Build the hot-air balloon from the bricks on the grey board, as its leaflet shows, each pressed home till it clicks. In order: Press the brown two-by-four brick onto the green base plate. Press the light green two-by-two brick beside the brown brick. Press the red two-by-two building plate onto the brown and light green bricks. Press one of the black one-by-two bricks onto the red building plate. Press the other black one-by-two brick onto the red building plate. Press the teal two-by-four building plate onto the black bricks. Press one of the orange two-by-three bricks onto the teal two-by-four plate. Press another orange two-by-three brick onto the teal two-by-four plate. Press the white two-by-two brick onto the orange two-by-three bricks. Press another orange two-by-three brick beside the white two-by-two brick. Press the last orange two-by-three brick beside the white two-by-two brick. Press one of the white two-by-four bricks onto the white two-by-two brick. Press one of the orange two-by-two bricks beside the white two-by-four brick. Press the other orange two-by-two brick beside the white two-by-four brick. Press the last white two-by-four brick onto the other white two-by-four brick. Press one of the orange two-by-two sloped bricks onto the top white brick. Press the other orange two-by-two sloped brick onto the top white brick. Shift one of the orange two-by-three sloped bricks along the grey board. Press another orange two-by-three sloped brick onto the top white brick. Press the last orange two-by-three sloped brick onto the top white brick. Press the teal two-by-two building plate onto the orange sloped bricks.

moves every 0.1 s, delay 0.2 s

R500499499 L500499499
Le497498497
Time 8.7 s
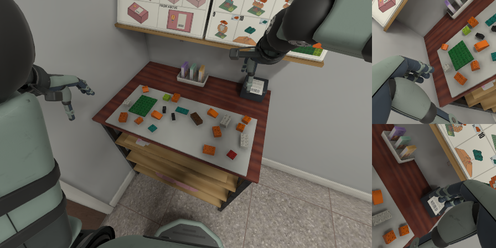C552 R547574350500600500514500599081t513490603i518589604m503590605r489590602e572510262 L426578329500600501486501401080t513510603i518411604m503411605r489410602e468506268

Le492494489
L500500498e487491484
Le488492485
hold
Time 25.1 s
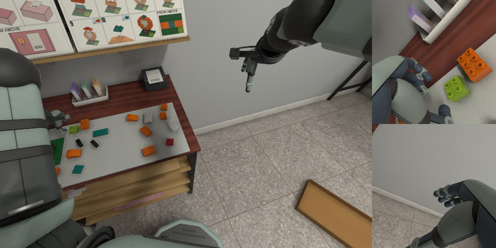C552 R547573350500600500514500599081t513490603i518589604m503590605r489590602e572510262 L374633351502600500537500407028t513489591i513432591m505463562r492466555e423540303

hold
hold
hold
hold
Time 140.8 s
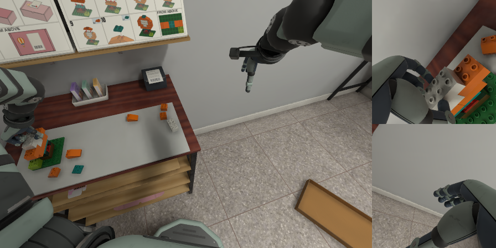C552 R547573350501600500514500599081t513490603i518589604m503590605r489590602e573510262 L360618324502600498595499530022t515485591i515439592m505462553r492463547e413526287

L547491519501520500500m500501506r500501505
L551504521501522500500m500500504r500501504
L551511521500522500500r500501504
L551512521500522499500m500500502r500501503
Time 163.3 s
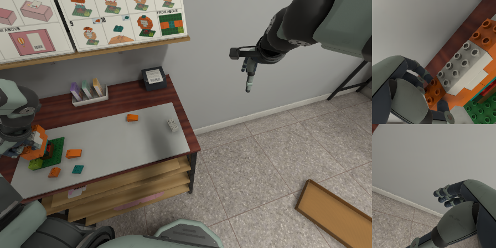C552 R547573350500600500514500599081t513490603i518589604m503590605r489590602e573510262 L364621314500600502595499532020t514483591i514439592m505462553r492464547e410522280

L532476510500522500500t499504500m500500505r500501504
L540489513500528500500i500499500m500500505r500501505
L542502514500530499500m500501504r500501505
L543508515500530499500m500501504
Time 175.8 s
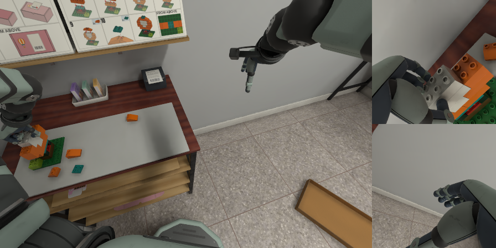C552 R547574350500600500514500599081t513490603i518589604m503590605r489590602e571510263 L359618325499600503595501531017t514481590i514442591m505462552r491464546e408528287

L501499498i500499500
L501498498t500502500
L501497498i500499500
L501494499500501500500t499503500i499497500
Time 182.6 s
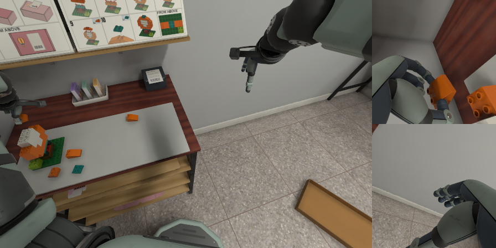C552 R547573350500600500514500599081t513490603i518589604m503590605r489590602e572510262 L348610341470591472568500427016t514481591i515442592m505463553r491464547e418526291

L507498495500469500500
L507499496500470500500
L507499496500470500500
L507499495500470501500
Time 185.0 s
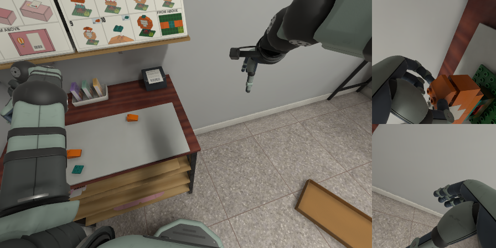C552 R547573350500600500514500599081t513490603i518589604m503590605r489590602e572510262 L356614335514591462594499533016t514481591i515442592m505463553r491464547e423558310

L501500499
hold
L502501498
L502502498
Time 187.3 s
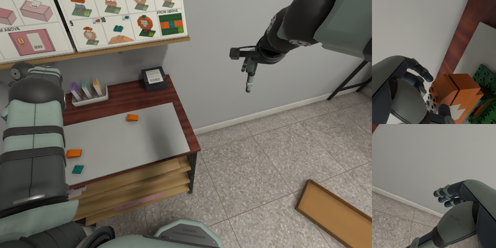C552 R547573350500600500514500599081t513490603i518589604m503590605r489590602e572510262 L356614335513593465594500533026t513488590i514435591m505463558r492466552e423554309

L501499498513500505500r500500502
L501500499513501505500t500499500r500500501
L501500499513501505500
L501499499513500505500i500501500
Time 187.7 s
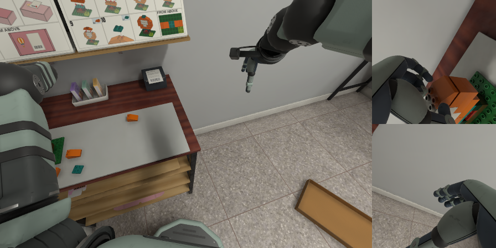C552 R547573350500600500514500599081t513490603i518589604m503590605r489590602e572510262 L356615335507598482594499533025t514487590i514435591m505463562r492466555e418542302

L501499499510500504500t500496500i500505500
L502500499508500503500t501492500i501508501
Lt501491500i500505500
L501499499t500498500i500505500
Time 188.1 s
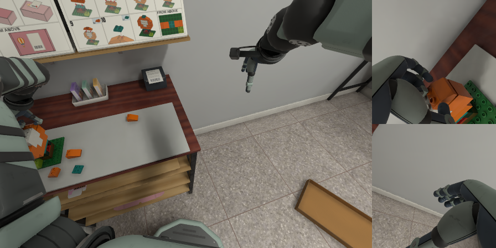C552 R547573350500600500514500599081t513490603i518589604m503590605r489590602e572510262 L356615336501600498594500533022t513485591i514437591m505463562r492466555e414535295

Lt499503499i500503499
Lt500498498i501508497m500500498r500500498
Lt501491497i502511495m500500497
Lt501488497i502511495r500500497
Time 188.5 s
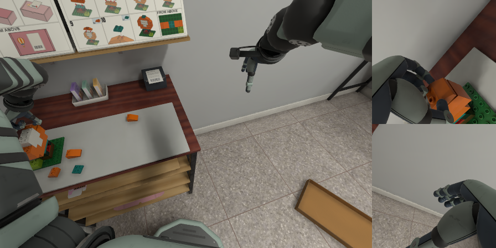C552 R547573350500600500514500599081t513490603i518589604m503590605r489590602e572510262 L356615336500600500594500533018t513483591i514441592m505463562r492466555e413534295

Lt501487496i502513495m500500497
Lt501486496r500500498
Lm500500497r500500498
L501501498t502487495r500500498
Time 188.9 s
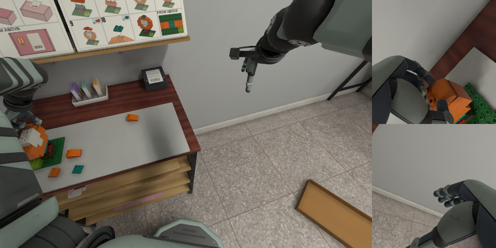C552 R547573350500600500514500599081t513490603i518589604m503590605r489590602e572510262 L356615336500600500594500533016t513482591i514442591m505463558r492466552e413534295

L501504498
L501506497m500500498r500500498
L501508497
L502510497
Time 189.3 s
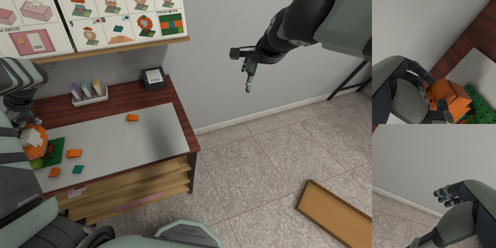C552 R547573350500600500514500599081t513490603i518589604m503590605r489590602e572510262 L356616336500600500594500533016t514481591i514442592m505463556r492466550e413535295

L502511497m500499498r500499498
hold
L501506498
hold
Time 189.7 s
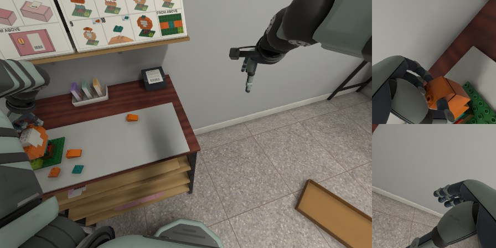C552 R547573350500600500514500599081t513490603i518589604m503590605r489590602e572510262 L356618336500600501594500533016t515481590i514442592m505462554r492466548e413535295

Lt500488496r500499500
Lt500491498i502511496
L501502498t500497499i501504499
L501499498t500501500i500500501r500501500
Li500499500r500501500
L500498499t500502500
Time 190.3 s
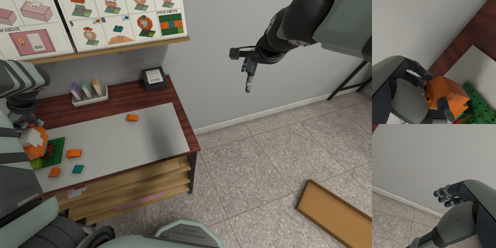C552 R547573350500600500514500599081t513490603i518589604m503590605r489590602e572510262 L357618336500600500594500533017t515481590i514441592m505462553r492465547e413535295

Li500499500
L501497499t499503500i499497500
L501496499t498505500i499494500m500501503r500501502
L501496499i499495499m500500505r500501505
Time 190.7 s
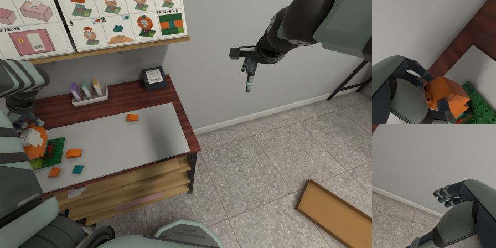C552 R547573350500600500514500599081t513490603i518589604m503590605r489590602e572510262 L356617336500600500594500533020t515484590i514439592m505462553r492465547e413535295

L501497500500501500500t500502500m500500505r500500506
L500498501t500499500i500503500m500501507r500500506
L500498502500501499500t501495500i501505500
Lt501492500
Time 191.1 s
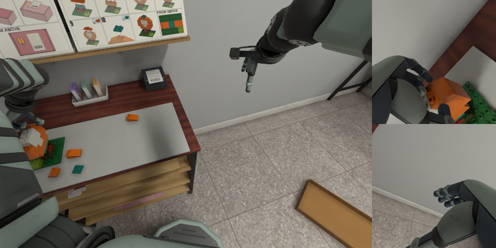C552 R547573350500600500514500599081t513490603i518589604m503590605r489590602e572510262 L356616336500600500595500532026t514487590i513435591m505463559r492466553e413535295

L501499500t501491500i501505500
Li500505500
Lt499503500i500501500
L500499499t500500499i501505498m500500499r500500499
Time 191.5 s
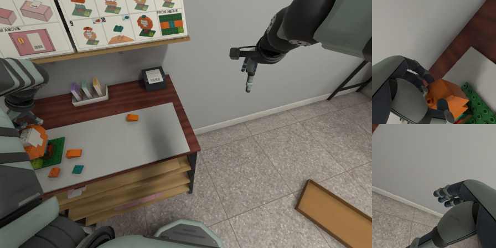C552 R547573350500600500514500599081t513490603i518589604m503590605r489590602e572510262 L356616337501600500595499532016t514480591i514440592m505464562r492466555e413535295

Lt500495497i502510495m500500497r500500497
Lt501489497i502512495
Lm500500497
Lt501487496i502513495m500500497r500500498
Lr500500498
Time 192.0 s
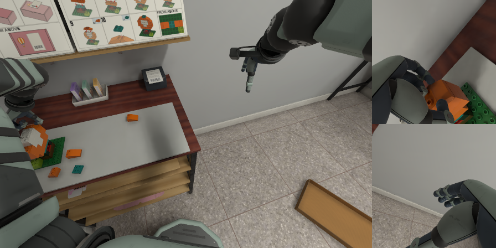C552 R547573350500600500514500599081t513490603i518589604m503590605r489590602e573510262 L356616337501600500595499532016t514482590i514442591m505464560r492466552e413535295

L501501498i502514495m500500497r500500498
L502503498r500500498
L502505497
L502507497m500500498r500499498
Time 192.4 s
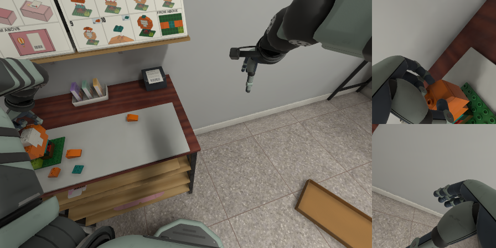C552 R547573350500600500514500599081t513490603i518589604m503590605r489590602e572510262 L356616337501600500595499532016t514481591i514442591m505464556r492466550e413535295

L502509497
L502510497
Lm500499499r500499499
hold
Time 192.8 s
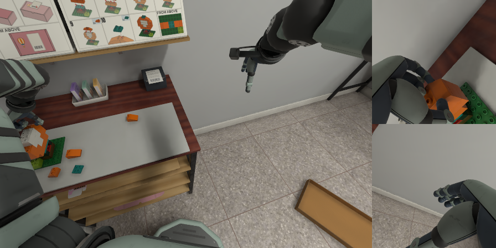C552 R547573350500600500514500599081t513490603i518589604m503590605r489590602e572510262 L356618337501600500595499532016t514481590i514441592m506464554r492465548e413536296

hold
L502503498t500494498i501508497
L501499499t500500501i500501500m500501500
L501498499t500501500i500499500
hold
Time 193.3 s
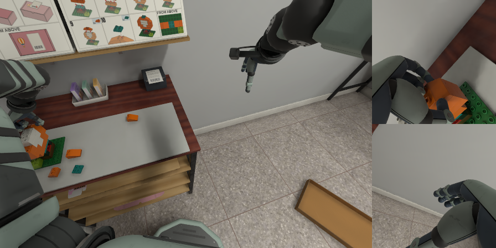C552 R547573350500600500514500599081t513490603i518589604m503590605r489590602e572510262 L356618337501600500595499531016t514481590i514441592m505463553r492464547e413536296

L501497498t500502500i500499500
L501494498500501500500t500502500i500499500
L502485496499505500500t499506500i499495500m500500501r500501501
L504477493498510500500i499494500m500500504r500501504
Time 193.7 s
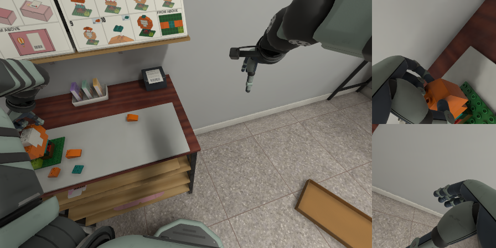C552 R547573350500600500514500599081t513490603i518589604m503590605r489590602e572510262 L357617337501600500595499531019t514483591i514439592m505463553r492464547e413535295

L507476487496517499500t499503500m500500505r500502505
L509480484495524499500m500500505r500501505e496474472
L510483482494527499500m500500505r500500504e495475469
L511485482494528500500r500500503
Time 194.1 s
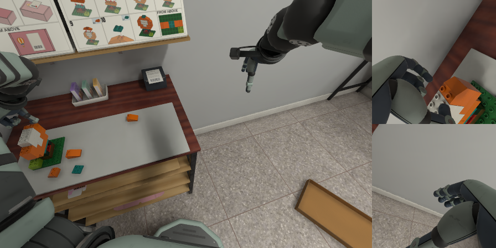C552 R547573350500600500514500599081t513490603i518589604m503590605r489590602e572510262 L359608333501600494600499508026t513488591i513434592m505464558r492466552e413525286

L511485482494528501500m500500503
L511485482494528502500e507478472
L511487482494527502500e518478477
L512489482494527502500e526479483
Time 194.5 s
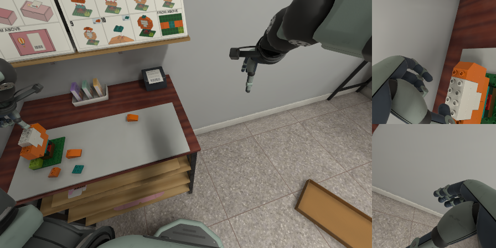C552 R547573350500600500514500599081t513490603i518589604m503590605r489590602e573510262 L363602325496599486594499467026t513488591i513434592m505464562r492466555e413515272

L512493482494527503500e528482486
L512497482495528503500e526485490
L511503481496528503500e523489494
L511508481496528504500e518493498
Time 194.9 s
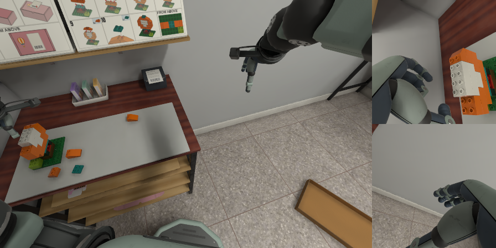C552 R547573350500600500514500599081t513490603i518589604m503590605r489590602e572510262 L367599318484597481573499432026t513488591i513434592m505464562r492466555e424506265

L512518481497527505500e508499503
L513527481497527505500e496504508
L512538482498526504500e483511516
L511546483498525504500e472520525
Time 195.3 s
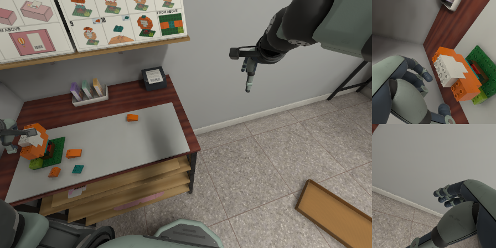C552 R547573350500600500514500599081t513490603i518589604m503590605r489590602e572510263 L371606310470594486541499409026t513488591i513434592m505464562r492466555e428505266

L509550485499522504500e464530530
L507548487500518504500e460537528
L505540490500511502500e465534519
L503529495500506501500
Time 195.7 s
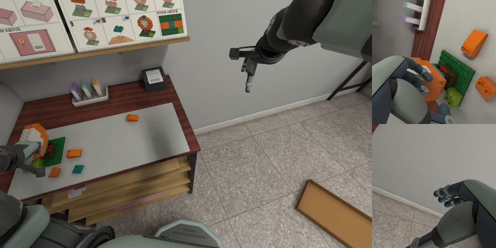C552 R547574350500600500514500599081t513490603i518589604m503590605r489590602e572510262 L375627304461592495511499401026t513488591i513434592m505464562r492466555e415517277

L502514498
hold
hold
hold
